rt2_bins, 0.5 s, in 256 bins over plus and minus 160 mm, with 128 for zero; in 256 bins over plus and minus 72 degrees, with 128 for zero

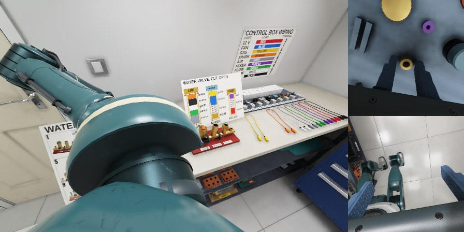R 308 -280 368, 0 0 -100, 0 -100 0, 110. L -81 664 32, 2 -1 -100, 99 16 1, 29. Base. Head 71 38. Camera 57 81 533, 26 74 -62, 95 -33 0

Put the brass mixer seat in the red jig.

0 128 128 128 128 128 128 0 128 128 127 128 128 128 231 128 128 128 128 128
